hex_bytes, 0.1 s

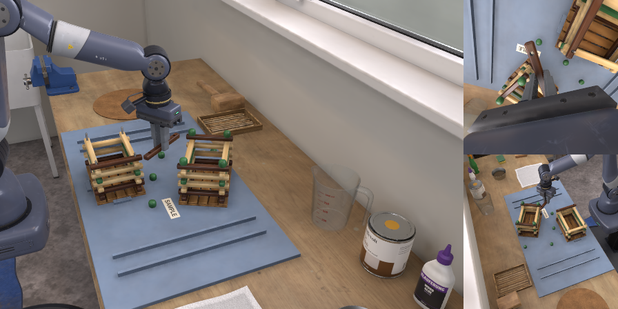R -172 604 1012, 1 100 0, -86 1 50, 15. Base. Camera 794, 1 53 85, 100 -2 0

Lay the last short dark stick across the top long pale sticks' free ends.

7FF93480C7FE7FA8D3FFF800800800
